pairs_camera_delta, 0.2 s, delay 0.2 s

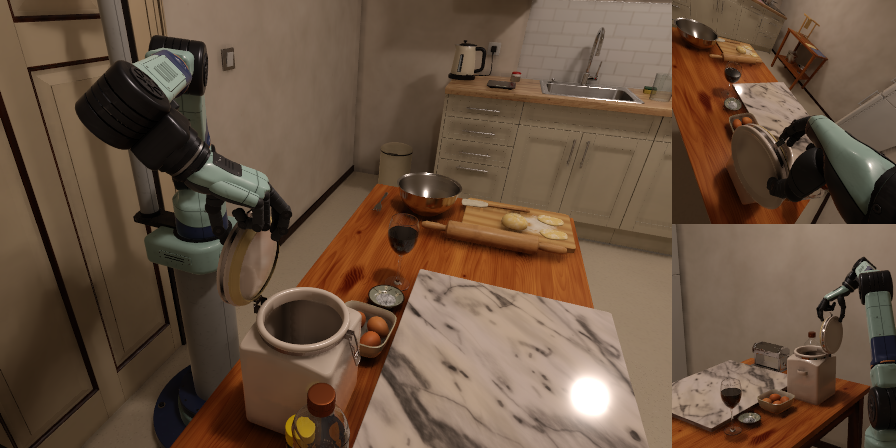R -129 13 634, 1 82 57, 98 -13 16, 58, tips 15 12 124, 24 85 125, 6 85 125, -10 40 66, -22 39 59. Camera 1410, 3 -88 -48

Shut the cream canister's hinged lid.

position x=+46 y=+21 z=-11 rotation rx=-5.3 ry=-4.2 rz=+19.5 grip=+2 thumb thumb_x=+0 thumb_y=-2 thumb_z=+0 middle middle_x=+0 middle_y=+0 middle_z=+0 ring ring_x=+0 ring_y=+0 ring_z=-1 little little_x=+0 little_y=+0 little_z=-1
